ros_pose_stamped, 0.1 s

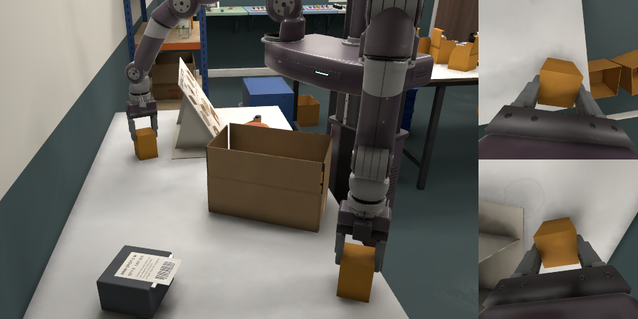R 413 -494 839, 0 0 -100, 99 -14 0, 65. L 336 387 839, -1 0 -100, -59 81 0, 65. Base. Camera 929 812 1397, -52 -74 -43, -82 58 -1
right_pose: {position: {x: 0.4129, y: -0.4944, z: 0.8391}, orientation: {x: 0.754, y: 0.657, z: -0.001, w: 0.000}}
right_gripper: {position: 0.0646}
left_pose: {position: {x: 0.3361, y: 0.3866, z: 0.8388}, orientation: {x: 0.310, y: -0.951, z: 0.000, w: 0.004}}
left_gripper: {position: 0.0647}
base: {forward: 0.0000, left: 0.0000, turn_left: 0.000}

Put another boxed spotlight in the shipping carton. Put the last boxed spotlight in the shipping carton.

right_pose: {position: {x: 0.4127, y: -0.4949, z: 0.8391}, orientation: {x: 0.754, y: 0.657, z: -0.003, w: 0.003}}
right_gripper: {position: 0.0567}
left_pose: {position: {x: 0.3360, y: 0.3860, z: 0.8382}, orientation: {x: 0.306, y: -0.952, z: 0.000, w: 0.005}}
left_gripper: {position: 0.0567}
base: {forward: 0.0001, left: 0.0000, turn_left: 0.001}
